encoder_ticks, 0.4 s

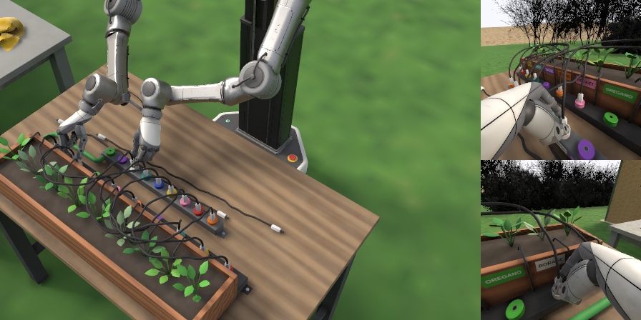R joints 40 20 -57 61 -4 -46 121, 794 -116 72, 37 41 -83, 77 -64 2, 0, tips 17 41 133, 17 64 134, 7 49 67, -11 47 60. L joints 45 16 -80 74 -2 -83 154, 693 43 69, 50 -21 -84, -50 -86 -8, 0, tips 17 -39 133, 19 -62 135, 7 -49 67, -11 -47 60. Torso joints 866. Base. Camera 1334 932 1340, -52 -38 -77, -61 79 2
2499,2273,1403,2738,2001,1523,3430,0,17,41,133,17,64,134,7,49,67,-11,47,60,2557,2234,1135,2887,2027,1103,3803,0,17,-39,133,19,-62,135,7,-49,67,-11,-47,60,866,0,0,2048

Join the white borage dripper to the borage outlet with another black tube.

2501,2270,1402,2729,2003,1526,3429,0,21,76,115,25,27,114,7,49,67,-11,47,60,2559,2229,1114,2864,2026,1112,3817,0,12,-71,118,24,-29,117,7,-49,67,-11,-47,60,865,0,0,2048
